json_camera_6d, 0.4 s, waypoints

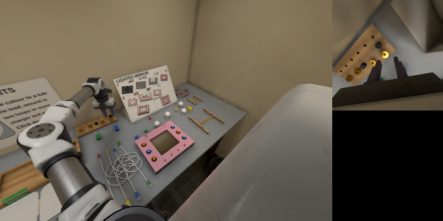R -370 30 743, -1 76 65, 99 -9 11, 35. Base. Head -38 40. Camera 574, 0 -76 -65
{"arm": {"position": [-0.370, 0.030, 0.743], "rotation": [-0.142, -0.642, 0.754, 0.990, -0.088, 0.111], "gripper": 0.035}, "base": [0.000, 0.000, 0.000], "head": [-0.665, 0.706]}

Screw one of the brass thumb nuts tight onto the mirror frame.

{"arm": {"position": [-0.378, 0.034, 0.759], "rotation": [-0.271, -0.626, 0.731, 0.962, -0.174, 0.209], "gripper": 0.035}, "base": [0.000, 0.000, 0.000], "head": [-0.665, 0.706]}
